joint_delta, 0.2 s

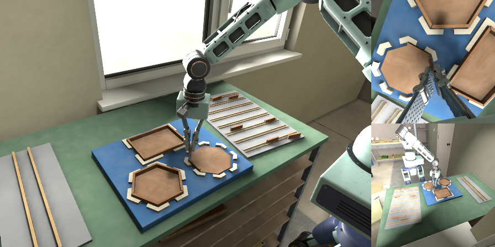R joints 17 54 48 104 -55 48 -70, 493 159 81, 0 0 -100, 77 64 0, 5. Torso joints 413. Base. Camera -1 645 620, 61 -57 -55, -66 -75 4

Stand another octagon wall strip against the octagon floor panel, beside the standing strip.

R503509498493500499492495 B500500500
